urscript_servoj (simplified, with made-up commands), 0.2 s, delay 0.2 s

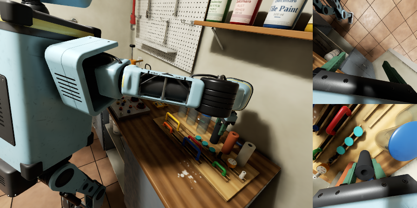R joints 110 81 -114 72 -84 75 -127, 386 -659 96, 0 0 -100, 89 45 0, 42. L joints -12 69 42 134 87 -115 32, 254 448 200, 0 -1 -100, 0 100 -1, 110. Torso joints 500. Base. Camera -287 -562 538, 81 31 -50, 42 -90 12
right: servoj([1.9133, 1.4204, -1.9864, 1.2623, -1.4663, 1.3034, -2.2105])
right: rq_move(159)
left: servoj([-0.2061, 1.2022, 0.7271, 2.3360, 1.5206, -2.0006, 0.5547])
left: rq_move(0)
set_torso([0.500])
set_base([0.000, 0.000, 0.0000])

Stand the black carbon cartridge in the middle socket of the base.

right: servoj([1.9317, 1.4294, -1.9721, 1.2730, -1.4786, 1.3333, -2.2064])
right: rq_move(192)
left: servoj([-0.2067, 1.2009, 0.7280, 2.3359, 1.5200, -2.0013, 0.5536])
set_base([0.000, 0.000, -0.0001])
